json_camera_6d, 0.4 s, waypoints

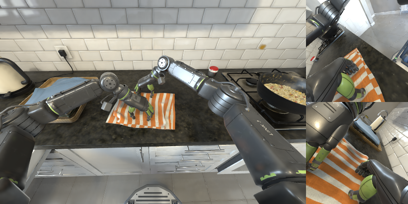R -46 -38 640, -1 70 72, -100 -6 4, 55, tips 15 11 124, 21 82 125, 4 82 125, -13 82 122, -28 85 110. L -58 76 528, 1 70 71, -100 -5 6, 56, tips 15 -11 124, 21 -82 125, 4 -82 125, -12 -82 122, -27 -84 110. Base. Head 0 45. Camera 1355, 0 -71 -71
{"right": {"position": [-0.046, -0.038, 0.640], "rotation": [-0.072, 0.716, -0.694, -0.997, -0.061, 0.041], "gripper": 0.055, "thumb": [0.015, 0.011, 0.124], "index": [0.021, 0.082, 0.125], "middle": [0.004, 0.082, 0.125], "ring": [-0.013, 0.082, 0.122], "little": [-0.028, 0.085, 0.110]}, "left": {"position": [-0.058, 0.076, 0.528], "rotation": [-0.078, 0.712, -0.698, -0.997, -0.050, 0.060], "gripper": 0.056, "thumb": [0.015, -0.011, 0.124], "index": [0.021, -0.082, 0.125], "middle": [0.004, -0.082, 0.125], "ring": [-0.012, -0.082, 0.122], "little": [-0.027, -0.084, 0.110]}, "base": [0.000, 0.000, 0.000], "head": [-0.001, 0.785]}

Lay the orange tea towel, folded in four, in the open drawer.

{"right": {"position": [-0.045, -0.033, 0.643], "rotation": [-0.072, 0.717, -0.694, -0.997, -0.061, 0.041], "gripper": 0.055, "thumb": [0.015, 0.011, 0.125], "index": [0.021, 0.081, 0.125], "middle": [0.004, 0.083, 0.125], "ring": [-0.013, 0.082, 0.122], "little": [-0.028, 0.085, 0.110]}, "left": {"position": [-0.059, 0.081, 0.531], "rotation": [-0.078, 0.711, -0.698, -0.997, -0.050, 0.061], "gripper": 0.056, "thumb": [0.015, -0.011, 0.124], "index": [0.021, -0.082, 0.126], "middle": [0.004, -0.082, 0.125], "ring": [-0.013, -0.083, 0.121], "little": [-0.027, -0.084, 0.110]}, "base": [0.000, 0.000, 0.000], "head": [0.000, 0.785]}
